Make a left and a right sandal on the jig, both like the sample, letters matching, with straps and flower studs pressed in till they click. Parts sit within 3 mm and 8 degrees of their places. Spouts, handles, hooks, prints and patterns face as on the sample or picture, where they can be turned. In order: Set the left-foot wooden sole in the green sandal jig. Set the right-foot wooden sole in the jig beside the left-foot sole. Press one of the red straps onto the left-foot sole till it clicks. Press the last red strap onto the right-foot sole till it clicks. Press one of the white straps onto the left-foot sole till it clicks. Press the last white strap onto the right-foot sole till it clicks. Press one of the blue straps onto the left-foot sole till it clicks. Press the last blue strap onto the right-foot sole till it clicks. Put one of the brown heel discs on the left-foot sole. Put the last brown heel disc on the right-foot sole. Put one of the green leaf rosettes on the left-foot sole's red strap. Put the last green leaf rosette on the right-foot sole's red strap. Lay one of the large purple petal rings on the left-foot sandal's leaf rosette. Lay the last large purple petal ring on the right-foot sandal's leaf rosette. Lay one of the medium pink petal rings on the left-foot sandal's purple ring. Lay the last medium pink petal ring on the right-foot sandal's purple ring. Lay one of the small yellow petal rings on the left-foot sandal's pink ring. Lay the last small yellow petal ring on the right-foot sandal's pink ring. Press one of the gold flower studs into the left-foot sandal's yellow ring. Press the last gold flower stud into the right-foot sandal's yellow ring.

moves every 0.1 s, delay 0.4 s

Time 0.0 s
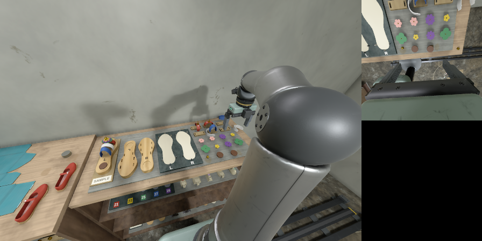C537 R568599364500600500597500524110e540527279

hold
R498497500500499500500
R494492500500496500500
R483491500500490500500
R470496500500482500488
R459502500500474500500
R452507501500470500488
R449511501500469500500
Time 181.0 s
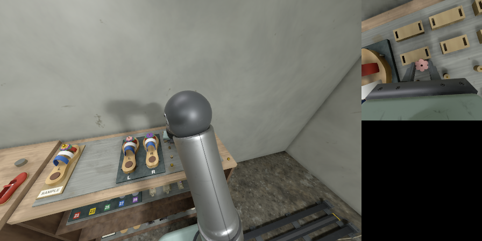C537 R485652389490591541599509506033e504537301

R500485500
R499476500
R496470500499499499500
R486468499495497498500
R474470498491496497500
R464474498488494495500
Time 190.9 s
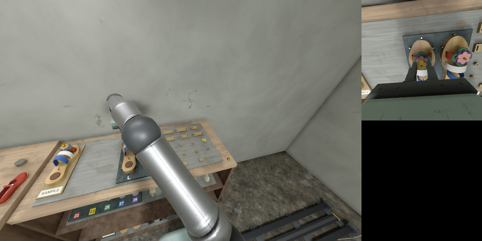C537 R421630378500600500597500524025e474557307

R501505499
R501506500500499500500
R500506500
R500507500
R500506500
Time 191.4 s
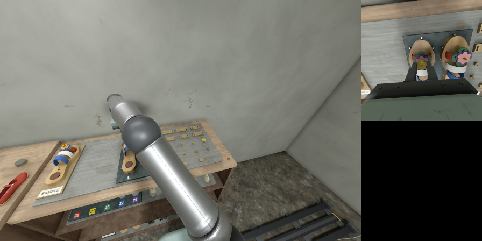C537 R421630378500600500597500525025e474557306

hold
R500501500
hold
hold
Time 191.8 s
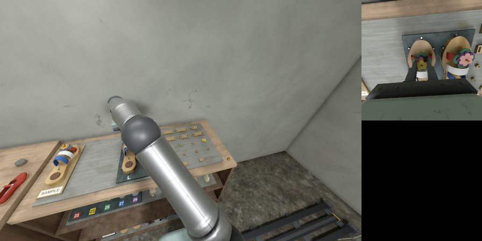C537 R421633378500600500597500526025e474557306

R500500500500500500511
hold
hold
hold
hold
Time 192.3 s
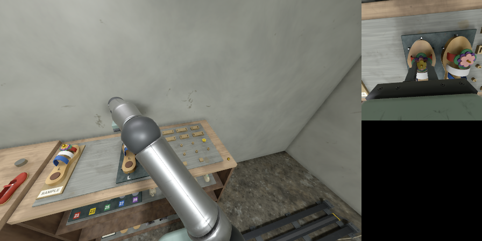C537 R421634378500600500597500526025e474557306

hold
R502493500
R506485501
R519482502500502500500
R532484503500503500500
R544489505500504500500
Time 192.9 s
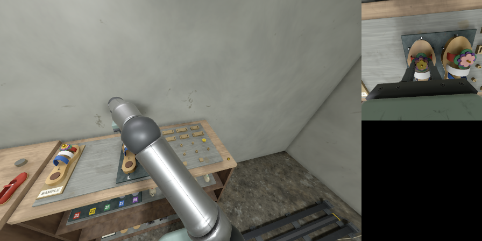C537 R421633378500600500597500526036e474557306

R551496506500505500504
R553501506500505500500
R553502505500505500500
R554503506500505499500
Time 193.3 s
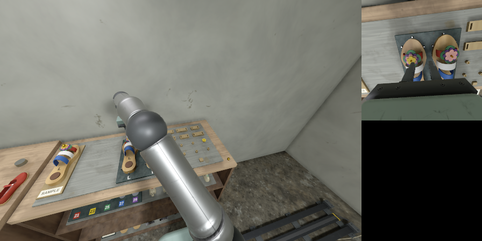C537 R431626379500600500597500523036e479552305

R554503506500504499500
R553503506500504500500
R553502506499505500503
R553503506499505500500e515495500
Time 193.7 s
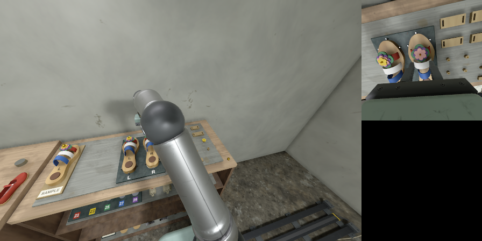C537 R455627382499600501599501515040e490544302

R553503506500505499500
R553502506500505499500
R554503506500505500500
R553504506500505500500
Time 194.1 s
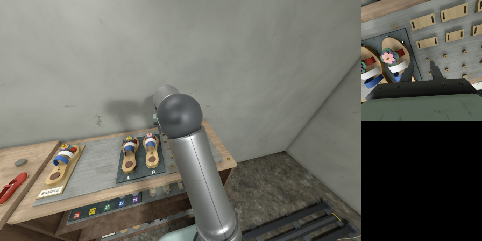C537 R479628384499600500600501508043e499539302

R553503506500505500500
R553503506500504499500
R553504506500504499500
R550509505500505500500
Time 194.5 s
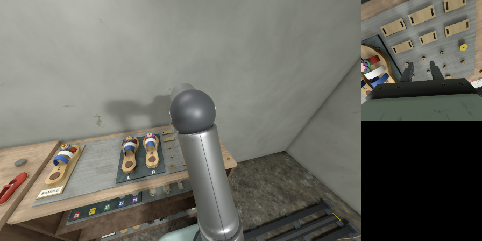C537 R502629387500600500600500501043e506537303

R547515505500505500500
R536521504
R522525503500502500500
R511523502
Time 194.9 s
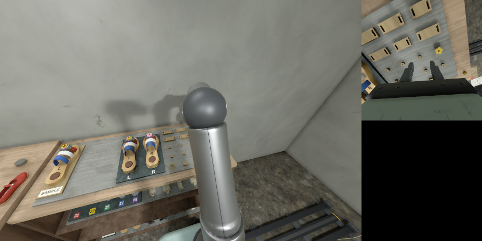C537 R525631390500600500600500494043e513537306

R504518500e496506508
R501510499
hold
R500500500
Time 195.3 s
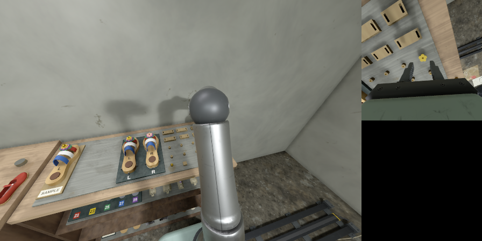C537 R539640391500600500599500489043e517541313

hold
hold
hold
R500504500
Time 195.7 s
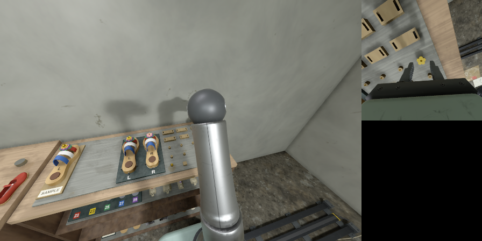C537 R540644391500600500599500489043e516542315

R499509501
R499513501
R499514500
R500511500
R500508500
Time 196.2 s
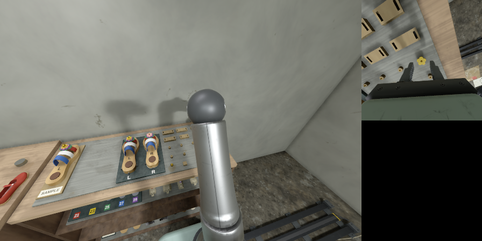C537 R540645391500600500599500489043e516542316

hold
hold
R500500500500500499467
hold
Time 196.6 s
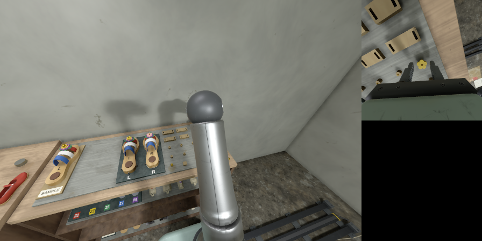C537 R539651391500600500599500489043e516544318

hold
hold
hold
hold
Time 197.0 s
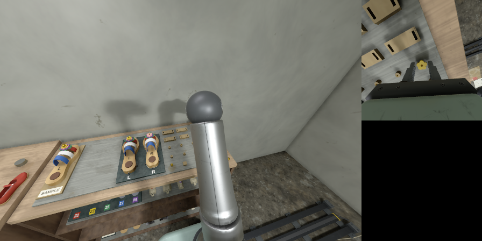C537 R539651391501600500599499489025e516545318

R500492500
R500482500
R500468500
R499458500
R492455499500499500500
R483459499500498500500
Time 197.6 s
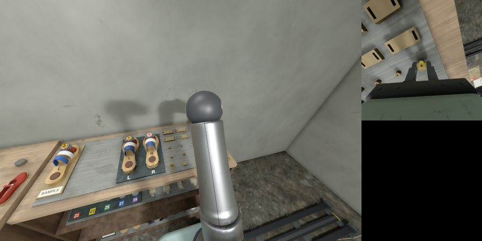C537 R539650391501600500599499489025e516544318

R468469498500496500500
R455481497500495500500
R447491497500494500500
R446497497499494500500
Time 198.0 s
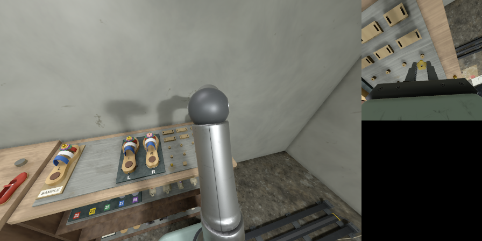C537 R538633391501600500599499490025e517539311

R445500497499494500500
R444501497500493500500
R445500497500493500500e480504498
R445500497500494501500
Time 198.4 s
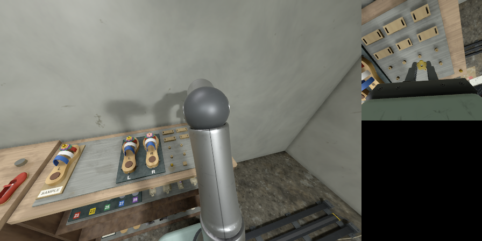C537 R520624390501600500600499497025e513536304

R444500497500494501500
R445501497500494500500
R445501497500494500500
R446502497500493500500
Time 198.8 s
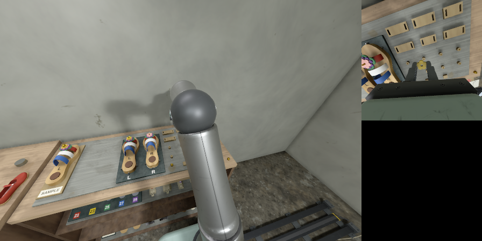C537 R496624389501600500600499507024e505538303

R448504498500494500500
R454508498500495500500
R468512498500496501500
R484513499
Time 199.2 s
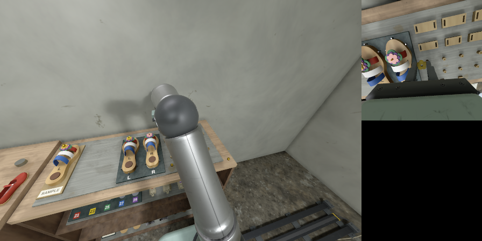C537 R471624387501600500599499516024e496541304

R494508500
hold
hold
hold
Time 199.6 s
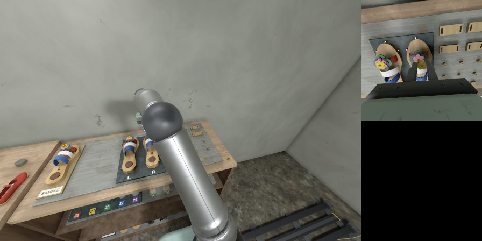C537 R452627386501600500597499524024e488547307

hold
R501503500500502500500
R501505500500504500500
R500506500500504500500
R500507500
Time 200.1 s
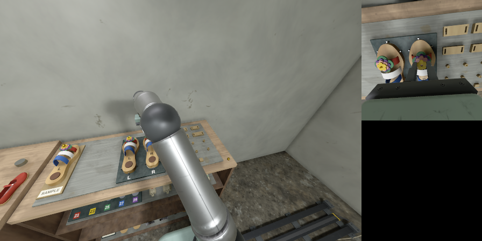C537 R450629386501600500597499524024e487548307

R500507500
R500506500
hold
R500501500
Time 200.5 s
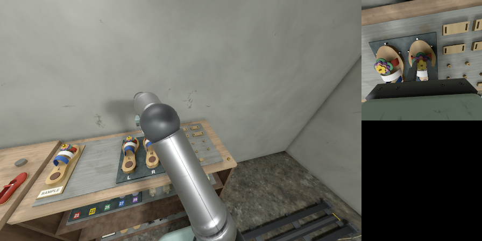C537 R450631386501600500598499519024e487548307

hold
hold
R500501500500500500511
hold
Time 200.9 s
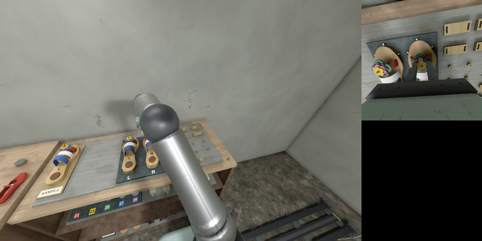C537 R450633386501600500598500519024e487549308

hold
hold
hold
hold
R501493499
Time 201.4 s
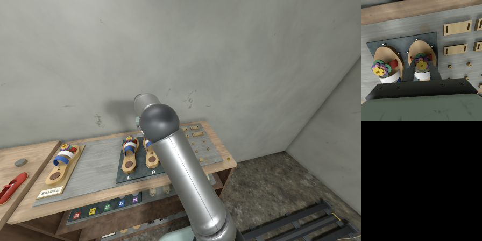C537 R450634386501600500598500519035e487549308

R503487497
R510485489500499500500
R518487480500499500497
R526494472500499500500e517478474
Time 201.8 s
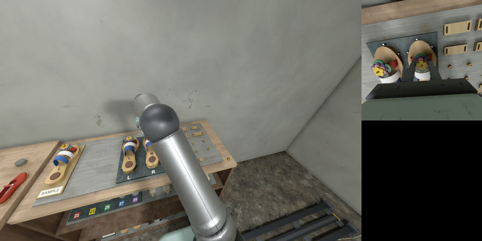C537 R451633386501600500598499520035e487549308

R531502466500499500500
R533508463500498500500
R534509464500499500497
R533510464499499500500
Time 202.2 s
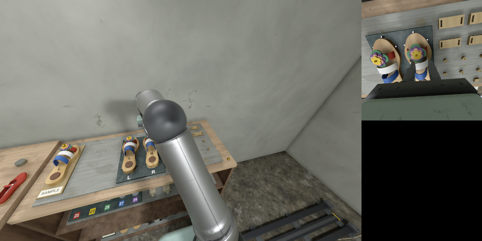C537 R456628380500600500598500521032e491543303

R533511464499498499500
R533515464
R530519467500499500500
R523522475
